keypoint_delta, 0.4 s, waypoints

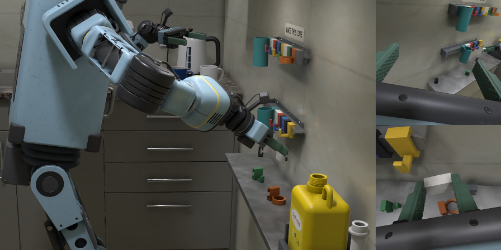R 248 420 1376, 77 58 28, 35 0 -94, 39. L 23 203 1989, 81 7 -59, -59 9 -80, 110. Base. Camera 572, 0 25 97, 100 -2 0

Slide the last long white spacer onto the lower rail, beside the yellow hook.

R514448495526501444495501457 L500500500500499500500500500 B500500500
